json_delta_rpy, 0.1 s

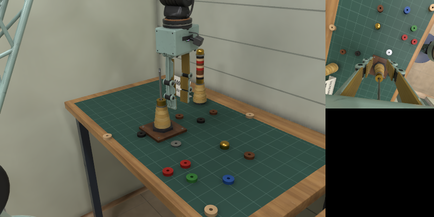R 244 -638 945, 1 0 -100, -22 98 0, 55. Camera -501 -74 1343, 75 -50 -42, -57 -82 -4

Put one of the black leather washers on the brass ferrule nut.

{"arm": {"position": {"x": 1.9, "y": -8.8, "z": -4.2}, "rotation": {"roll": 0.0, "pitch": 0.0, "yaw": 4.0}}}
